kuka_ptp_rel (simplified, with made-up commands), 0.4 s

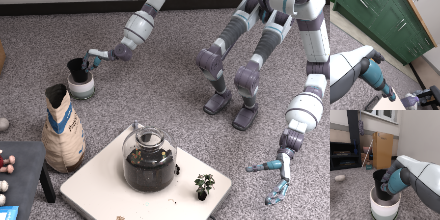R joints 10 44 -1 86 136 53 -25, 450 -762 218, 55 -33 -76, 0 -92 40, 0, tips 22 45 153, 29 65 155, 6 65 155. L joints 17 19 12 105 20 -7 87, 644 425 361, 82 -51 -27, -50 -86 8, 119, tips 21 14 152, 30 -130 154, 6 -130 154. Torso joints 129. Camera 1518 578 1526, -58 -41 -70, -61 79 4

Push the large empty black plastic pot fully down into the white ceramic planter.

R: PTP_REL {A1 3.38, A2 -0.35, A3 -2.51, A4 -5.96, A5 2.58, A6 -5.82, A7 1.73}
